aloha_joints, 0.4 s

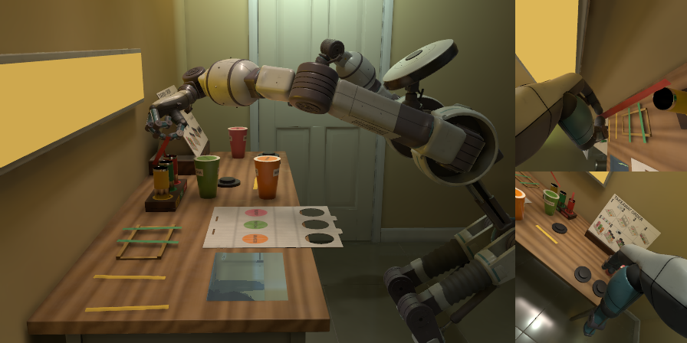R joints 144 100 -64 121 -78 92 -166, 479 -519 1111, 0 0 -100, 98 17 0, 119, tips 21 -14 152, 30 130 154, 6 130 155. L joints 153 13 -113 62 57 -103 52, 963 198 1087, -16 68 -72, -88 -43 -21, 0, tips 24 -43 134, 28 -68 135, 9 -55 81. Torso joints 247. Base. Camera 695 1651 1359, 0 -97 -25, -100 0 -1
[2.662, 0.231, -1.975, 1.081, 0.998, -1.804, 0.912, 0.00, 0.024, -0.043, 0.134, 0.028, -0.068, 0.135, 0.009, -0.055, 0.081, 2.518, 1.750, -1.109, 2.107, -1.360, 1.605, -2.903, 1.00, 0.021, -0.014, 0.152, 0.030, 0.130, 0.154, 0.006, 0.130, 0.155, 0.247, 0.000, 0.000, 0.000]

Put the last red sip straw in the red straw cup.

[2.719, 0.133, -1.985, 1.058, 0.957, -1.669, 0.521, 0.00, 0.025, -0.047, 0.132, 0.028, -0.066, 0.134, 0.009, -0.055, 0.081, 2.517, 1.750, -1.111, 2.107, -1.360, 1.602, -2.902, 1.00, 0.021, -0.014, 0.152, 0.030, 0.130, 0.154, 0.006, 0.130, 0.155, 0.248, 0.000, 0.000, 0.000]
